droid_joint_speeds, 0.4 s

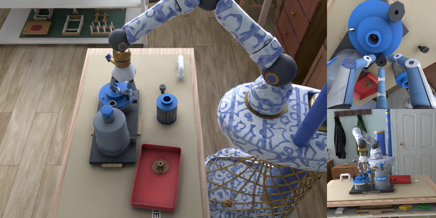R joints 25 54 53 83 -45 66 -173, 594 57 963, 0 0 -100, -89 -46 0, 33, tips 0 -24 147, 21 12 146, -21 12 147. Torso joints 581. Base. Camera 268 817 1874, 14 -60 -78, -97 -23 0

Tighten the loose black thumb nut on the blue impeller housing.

[-0.01, 0.01, -0.03, 0.01, 0.00, -0.03, 0.05, 0.84, 0.000, 0.009, 0.002, -0.011, -0.005, 0.000, 0.012, -0.005, 0.000, 0.000, 0.000, 0.000, 0.000]
